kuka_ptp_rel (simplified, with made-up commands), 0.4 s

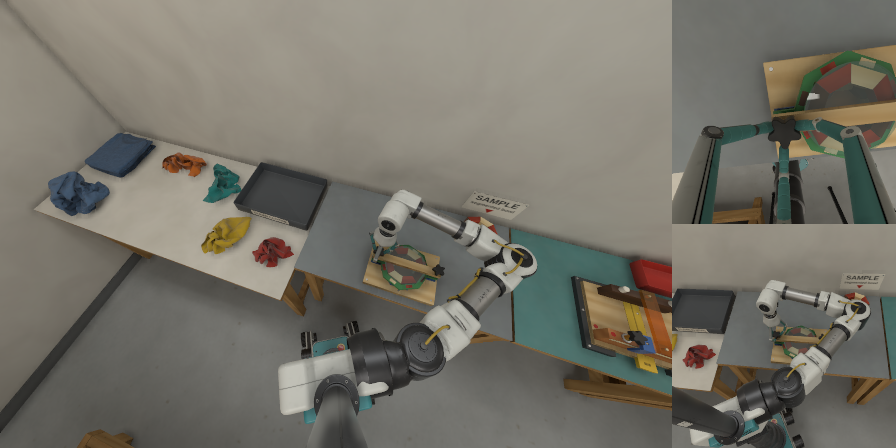R joints 82 70 -79 119 -92 93 26, 394 -268 130, 0 0 -100, -92 -39 0, 33, tips 0 -22 199, 21 11 199, -20 11 199. Torso joints 406. Base. Camera 53 -22 1044, 49 -9 -87, -19 -98 0

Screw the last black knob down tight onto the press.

PTP_REL {A1 -1.34, A2 -0.56, A3 1.66, A4 -0.64, A5 -0.27, A6 0.51, A7 49.84}
GRIP(17.9)
SET_thumb({thumb_x 0.0, thumb_y 1.3, thumb_z -0.1})
SET_index({index_x -1.1, index_y 0.0, index_z -1.0})
SET_middle({middle_x 1.7, middle_y -1.4, middle_z -0.9})
